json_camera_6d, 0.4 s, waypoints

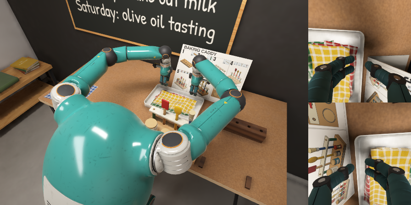R 250 -72 1102, 9 57 82, -45 75 -47, 22, tips 0 -20 145, 12 19 146, -12 19 146. L 80 -136 1164, 9 57 82, 46 -75 47, 21, tips 0 20 146, 12 -19 147, -12 -19 146. Base. Camera 828, 0 -70 -71
{"right": {"position": [0.250, -0.072, 1.102], "rotation": [0.886, 0.328, -0.328, -0.455, 0.754, -0.473], "gripper": 0.022, "thumb": [0.000, -0.020, 0.145], "index": [0.012, 0.019, 0.146], "middle": [-0.012, 0.019, 0.146]}, "left": {"position": [0.080, -0.136, 1.164], "rotation": [-0.882, -0.334, 0.333, 0.462, -0.752, 0.470], "gripper": 0.021, "thumb": [0.000, 0.020, 0.146], "index": [0.012, -0.019, 0.147], "middle": [-0.012, -0.019, 0.146]}, "base": [0.000, 0.000, 0.000]}

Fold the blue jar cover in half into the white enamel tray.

{"right": {"position": [0.244, -0.072, 1.087], "rotation": [0.886, 0.325, -0.331, -0.459, 0.722, -0.518], "gripper": 0.046, "thumb": [0.000, -0.032, 0.145], "index": [0.012, 0.031, 0.146], "middle": [-0.012, 0.031, 0.146]}, "left": {"position": [0.072, -0.138, 1.150], "rotation": [-0.882, -0.335, 0.333, 0.467, -0.718, 0.516], "gripper": 0.046, "thumb": [0.000, 0.032, 0.146], "index": [0.012, -0.031, 0.147], "middle": [-0.012, -0.031, 0.146]}, "base": [0.000, 0.000, 0.000]}
